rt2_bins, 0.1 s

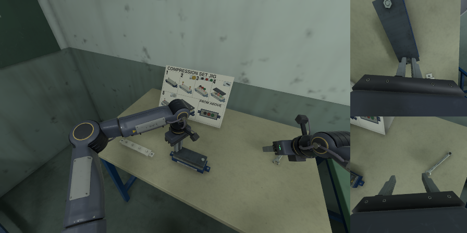R 444 -376 156, 56 5 -83, 9 -100 0, 68. L 497 11 72, 0 0 -100, -68 73 0, 13. Base. Camera 57 3 645, 76 4 -65, 5 -100 0

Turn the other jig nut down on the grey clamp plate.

0 128 128 128 128 128 128 98 128 128 128 129 128 84 233 128 128 128
